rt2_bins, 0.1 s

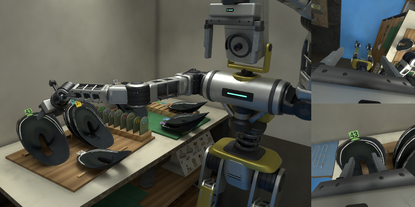R 475 -699 205, 8 -76 -64, -99 -11 1, 52. L 395 84 531, 0 0 -100, 0 -100 0, 110. Base. Camera 1032 366 628, -74 -60 -31, -63 78 1

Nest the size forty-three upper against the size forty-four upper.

0 132 121 134 114 127 128 135 128 128 128 128 128 128 0 128 128 128
